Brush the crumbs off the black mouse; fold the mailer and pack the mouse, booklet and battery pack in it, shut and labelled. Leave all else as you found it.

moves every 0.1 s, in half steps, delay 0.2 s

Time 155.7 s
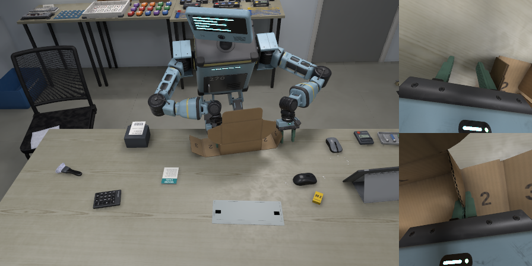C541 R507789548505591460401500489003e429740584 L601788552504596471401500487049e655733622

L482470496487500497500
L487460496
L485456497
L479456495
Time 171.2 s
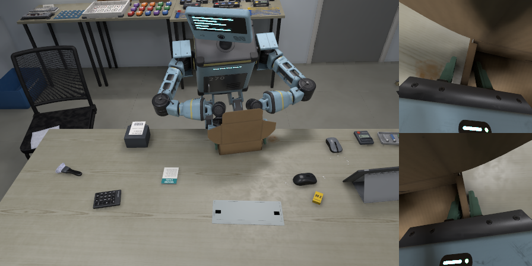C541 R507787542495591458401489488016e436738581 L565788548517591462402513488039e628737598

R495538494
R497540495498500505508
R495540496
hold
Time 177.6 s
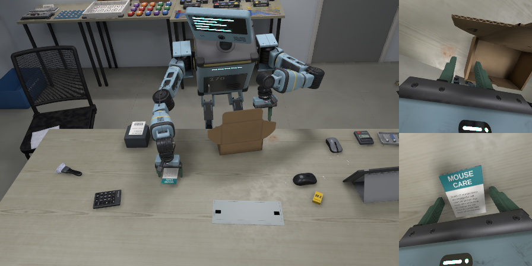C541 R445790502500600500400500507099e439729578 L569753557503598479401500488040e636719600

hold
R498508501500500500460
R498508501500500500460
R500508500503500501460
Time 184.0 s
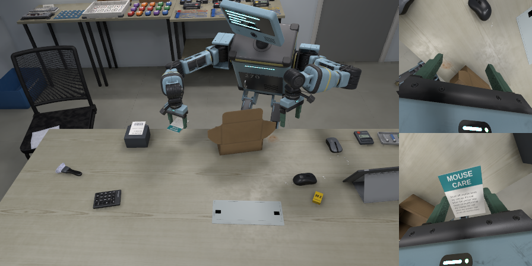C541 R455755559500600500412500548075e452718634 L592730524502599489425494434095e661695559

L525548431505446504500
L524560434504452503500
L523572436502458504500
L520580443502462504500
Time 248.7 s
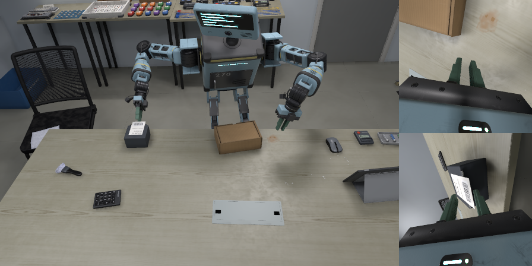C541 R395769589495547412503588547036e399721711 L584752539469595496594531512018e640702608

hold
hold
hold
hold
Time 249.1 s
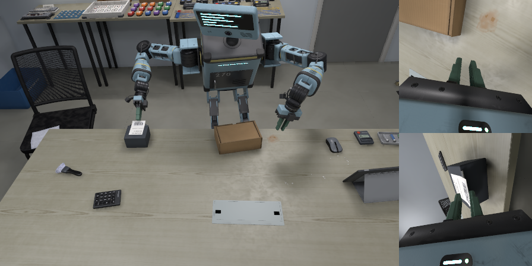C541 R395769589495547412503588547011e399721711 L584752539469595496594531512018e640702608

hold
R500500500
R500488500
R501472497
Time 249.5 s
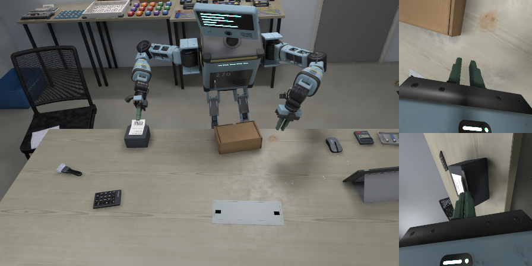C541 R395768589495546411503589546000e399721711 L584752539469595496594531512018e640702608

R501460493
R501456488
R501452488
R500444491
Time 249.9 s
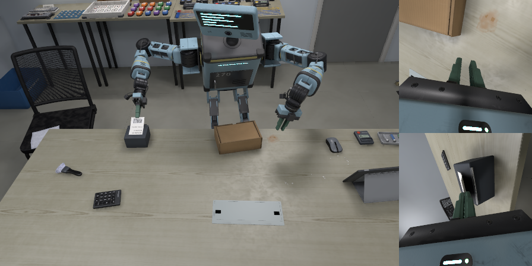C541 R395762588495547412503588547000e398717711 L584752539469595496594531512018e640702608

R499432498
R500426504
R502450504
hold
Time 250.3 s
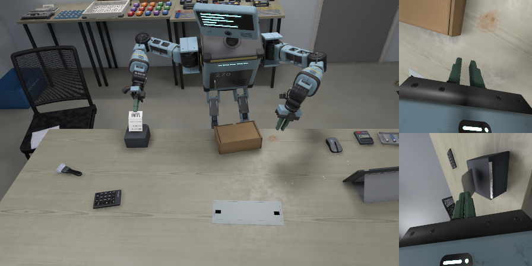C541 R394749587495547412502588547000e398707710 L584752539469595497594531512018e640702608

hold
hold
R547502487500482500500
R595502476500464500500e489458456
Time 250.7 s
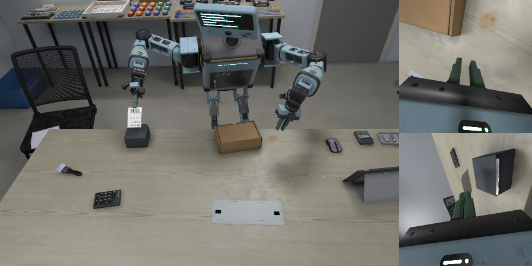C541 R395745587495547412502588547000e399702711 L584752539469595497594531512018e640702608

R615504470502458499500e483468446
R613502471500458500500e477506451
R616502472499456498500
R617500474499456498500
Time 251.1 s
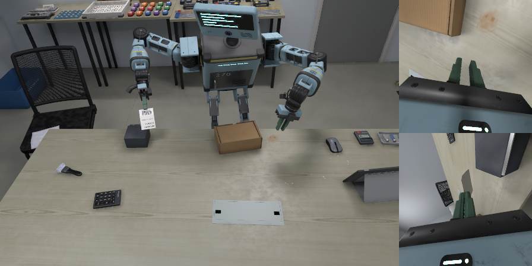C541 R413745582516547413491588546000e397696703 L584752539469595497594531512018e640702608

R614502473500456500500
R612502474500456500500
R611500474500456500500
R612500476500458500500
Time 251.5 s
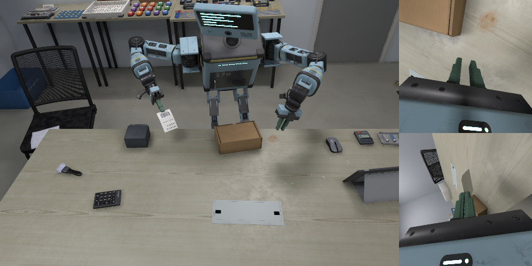C541 R438745575543547423477588541000e391704691 L584752539469595496594531512018e640702608

R612502476500458500500
R612502476500458500500
R609502475500458500500
R607502476499458498500
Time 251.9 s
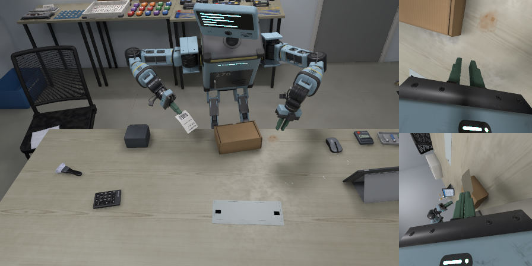C541 R462746569565547441465588532000e387712671 L584752539469595496594531512018e640702608

R608502478499456498500
R606500479500456500500e539526383
R605502477500458500500
R606500479498458501500
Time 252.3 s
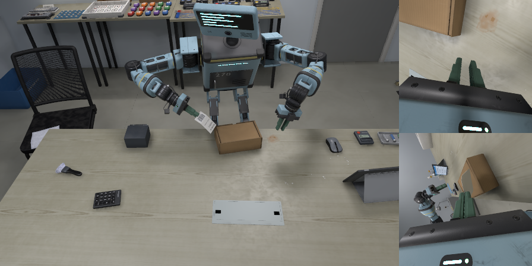C541 R485746564581547465457588519000e391720645 L584752539469595496594531512018e640702608

R604502480500460500500
R603500478500458500500
R603502478500458500500
R597502479500460500500e601512412
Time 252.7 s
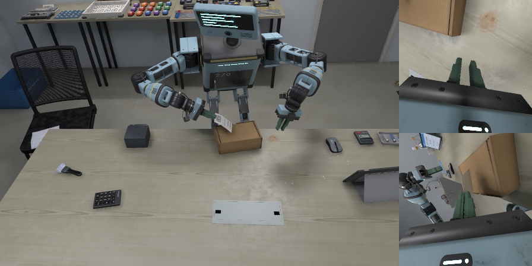C541 R508746558588547491453588505000e404725620 L584752539469595496594531512018e640702608

R562502489500476500500
hold
R498500501
hold
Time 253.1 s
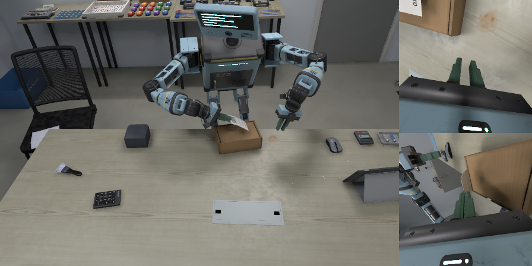C541 R524747555587547512453588494000e422729602 L585752538469595497594531512018e640702608

hold
hold
R499500498
hold
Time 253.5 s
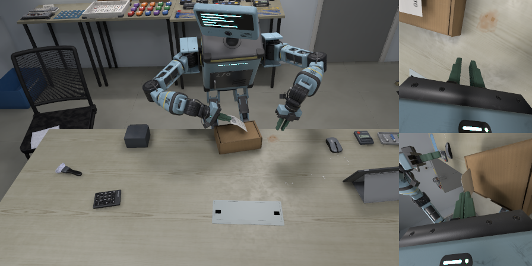C541 R524747555587547512453588494000e422729602 L584752539469595497594531512018e640702608

hold
hold
R506524499
R509548500
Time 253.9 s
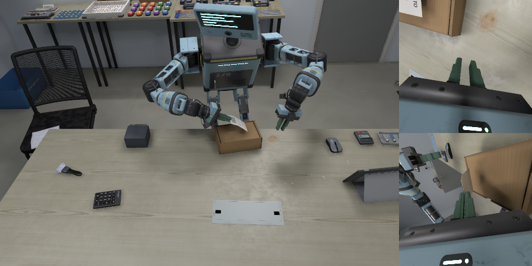C541 R524747554588547512453588494000e422729602 L584752539469595496594531512018e640702608

R502556499
R494548497
R490544498
R488540499
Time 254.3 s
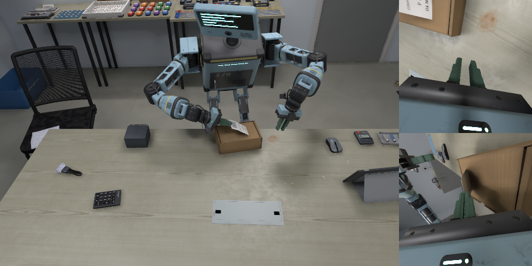C541 R525756554587547512453588494000e423733603 L584752539469595497594531512018e640702608

R487538497
R490532498
R496520500
hold
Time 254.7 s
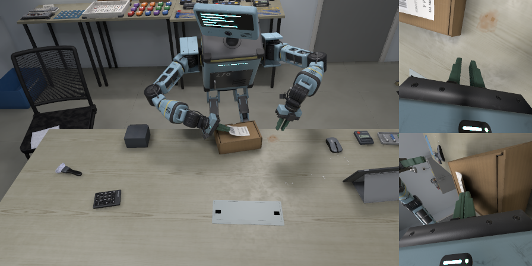C541 R522764554587547511453588494000e423737604 L584752539469595496594531512018e640702608

hold
R500500500
hold
R500500500500500500514
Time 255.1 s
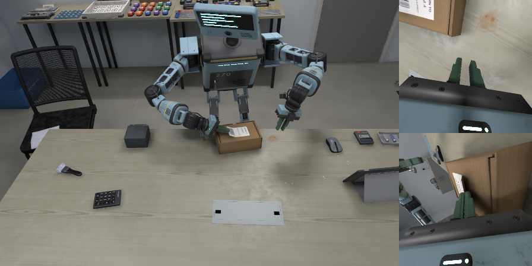C541 R522766554587547511453588494000e423738605 L584752539469595496594531512018e640702608

hold
hold
hold
R490500498e496492500
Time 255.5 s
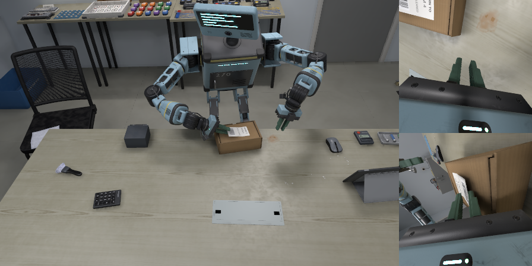C541 R522766554587547511453588494014e423738605 L584752539469595496594531512018e640702608

R475496495
R472484494499500507500
R484470499497500520500
R518472504494500532500
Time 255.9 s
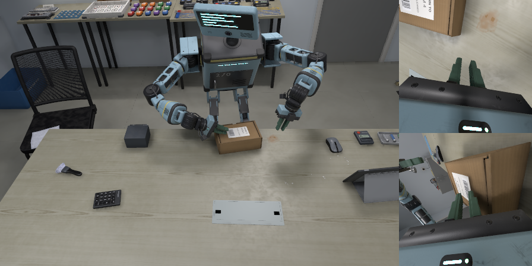C541 R518765553587548511453588494014e421737605 L584752539469595497594531512018e640702608

R556492509493500544500
R583508513492500549500
R590512512490500550500e599430442
R582516512492500542500e601440452
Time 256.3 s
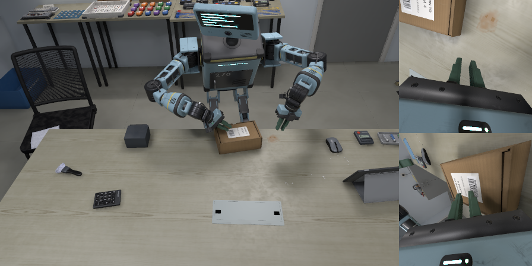C541 R525762554572569510432573491014e425727600 L584752539469595496594531512018e640702608

R571526511495500530500
R549536508498500517500
R522536504
R504524500
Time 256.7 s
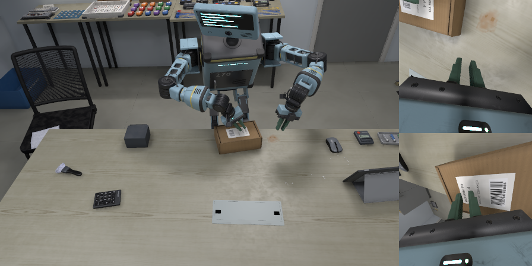C541 R542766557550586507415551488014e445716590 L584752539469595497594531512018e640702608

R498518501
hold
hold
R498498501
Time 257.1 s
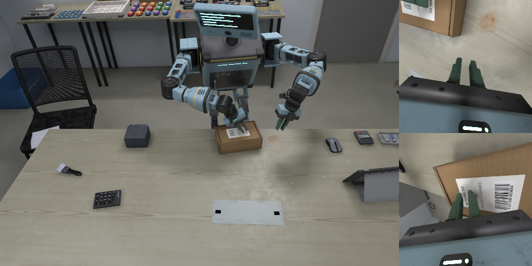C541 R543769556550587506414550488013e449717589 L584752539469595496594531512018e640702608

R494484501
R464484496
R436492490
R448512491
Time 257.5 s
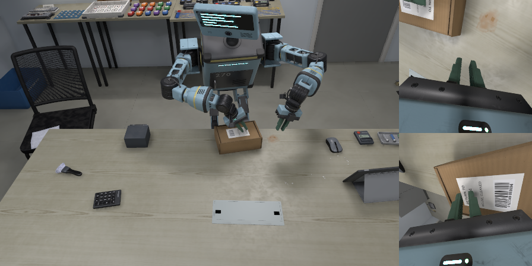C541 R542767557549587506414550488014e448716589 L584752539469595497594531512018e640702608

R480524497
R500520500
R501508502
R500496500
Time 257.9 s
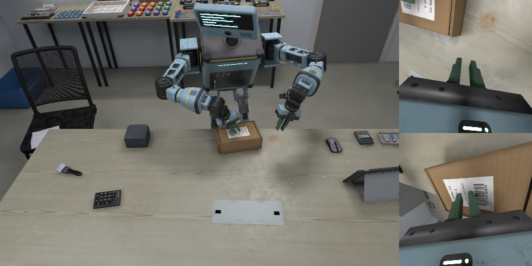C541 R534768555550586506414550488014e441718591 L584752539469595496594531512018e640702608

R496484500
R466484495e475488508
R436496490e454494519 Le499494503
R449514493
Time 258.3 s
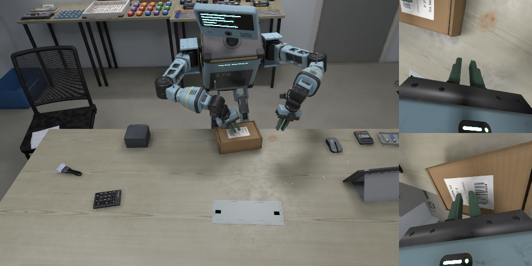C541 R533766555550587506414550488014e441717591 L584752539469595497594531512018e640702608

R482522496
R500522500
hold
hold
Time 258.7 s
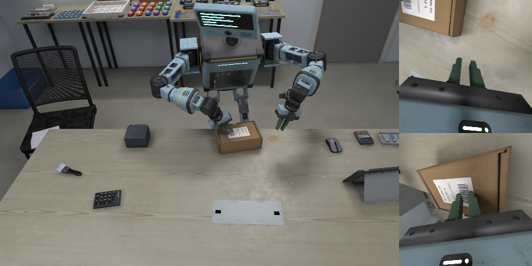C541 R524768554550586506414550488014e434717594 L584752539469595496594531512018e640701608

hold
R497474499500500500540
R487440497501500502540
R478418496500500500539
R469418496
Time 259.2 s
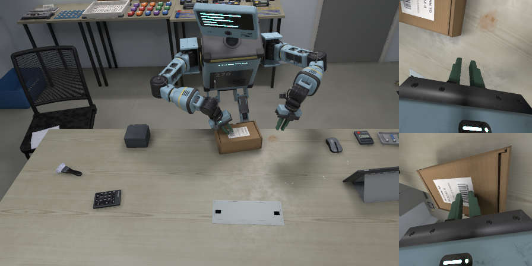C541 R524767554550587506414550488021e434717594 L584752539469595496594531512018e640702608

R461422493e480462513
R458426492
R458426492
R461430493
